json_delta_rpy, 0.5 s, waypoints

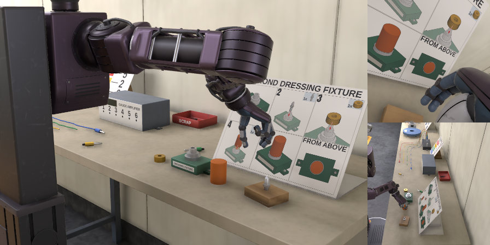R 377 -319 994, 0 1 -100, 85 -53 -1, 32, tips 13 17 104, 20 62 106, 5 62 106, -8 34 56, -18 33 50. Base. Camera -503 -943 1322, 69 68 -25, 71 -71 0

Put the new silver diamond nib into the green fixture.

{"arm": {"position": {"x": -5.9, "y": -34.0, "z": -4.0}, "rotation": {"roll": -0.7, "pitch": -0.1, "yaw": -3.5}, "thumb": {"thumb_x": 0.1, "thumb_y": 0.1, "thumb_z": 0.0}, "index": {"index_x": 0.0, "index_y": -0.1, "index_z": 0.0}, "middle": {"middle_x": 0.0, "middle_y": -0.1, "middle_z": -0.1}, "ring": {"ring_x": 0.0, "ring_y": 0.0, "ring_z": -0.3}, "little": {"little_x": 0.2, "little_y": -0.1, "little_z": 0.0}}, "base": {"forward": -0.1, "left": -0.1, "turn_left": 0.0}}
